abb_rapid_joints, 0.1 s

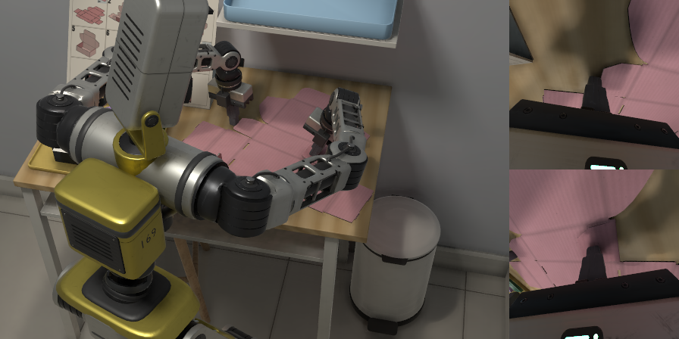R joints 70 16 -83 46 94 -68 25, 576 -90 20, 0 34 -94, 0 -94 -34, 0. L joints 74 19 -92 50 88 -72 31, 573 158 16, 0 -8 -100, 2 -100 8, 0. Torso joints 376. Base. Camera -767 -771 1457, 59 38 -71, 53 -85 -1
T_ROB_R: MoveAbsJ [70.3,15.8,-83.4,45.6,93.8,-68.4,24.9], vmax, fine, tool0;
T_ROB_R: g_MoveTo 0.0;
T_ROB_L: MoveAbsJ [74.4,19.5,-92.3,49.8,87.6,-72.5,31.3], vmax, fine, tool0;
T_ROB_L: g_MoveTo 0.0;
Set_torso [375.6];
Set_base [0.0,0.0,0.0];

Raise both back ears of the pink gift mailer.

T_ROB_R: MoveAbsJ [69.6,15.0,-83.3,44.4,94.2,-68.0,24.0], vmax, fine, tool0;
T_ROB_L: MoveAbsJ [72.8,22.9,-86.8,51.5,93.2,-70.8,26.5], vmax, fine, tool0;
T_ROB_L: g_MoveTo 0.3;
Set_base [-0.1,0.0,0.0];
